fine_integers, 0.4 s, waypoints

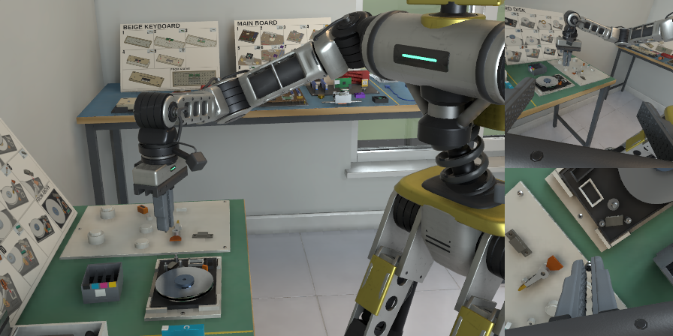R 492 -226 877, 0 0 -100, 80 60 0, 7. L 255 302 1074, 26 -96 -10, -96 -26 -4, 110. Base. Camera 845 663 1327, -49 -80 -35, -85 53 -3
49165,-22639,87655,13960,28103,30,736,25501,30195,107362,14704,-11618,13723,11000,0,0,0

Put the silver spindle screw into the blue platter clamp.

50858,-13867,87645,7341,30519,-30,0,25514,30208,107357,14702,-11616,13723,11000,-25,2,-1
